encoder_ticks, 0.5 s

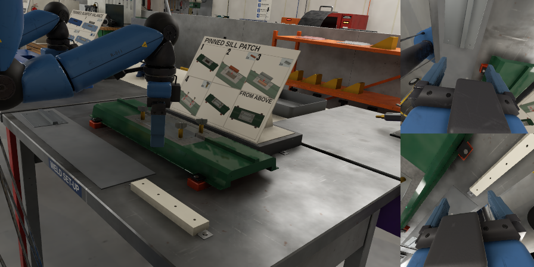R joints 6 -9 122 0 -113 28, 363 -245 125, 0 0 -100, -56 -83 0, 94. L joints 14 -13 125 0 -113 77, 337 279 127, 0 0 -100, 100 2 0, 94. Torso joints 822. Base. Camera -79 -892 399, 63 71 -32, 76 -64 7
2116,1942,3439,2049,762,2368,94,2204,1905,3476,2047,764,2926,94,822,0,0,2048

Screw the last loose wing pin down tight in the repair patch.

done
